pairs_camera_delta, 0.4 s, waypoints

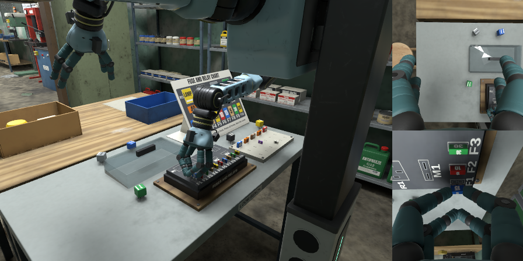R -14 123 750, -22 97 7, 76 22 -62, 11, tips 18 -14 129, 19 14 130, -19 5 127, -19 -4 127. L -285 -141 661, -34 71 62, 67 -29 69, 112, tips 19 66 131, 19 -66 131, -19 -66 131, -19 66 131. Base. Camera 491, 0 -92 -38

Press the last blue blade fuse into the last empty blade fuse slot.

R: position x=+1 y=+4 z=+0 grip=-11 thumb thumb_x=+0 thumb_y=+32 thumb_z=-20 index index_x=+1 index_y=-47 index_z=-45 middle middle_x=+0 middle_y=-39 middle_z=-38 ring ring_x=+0 ring_y=+38 ring_z=-38 | L: position x=+0 y=+0 z=+0 | base forward=+0 left=+0 turn_left=+0.0
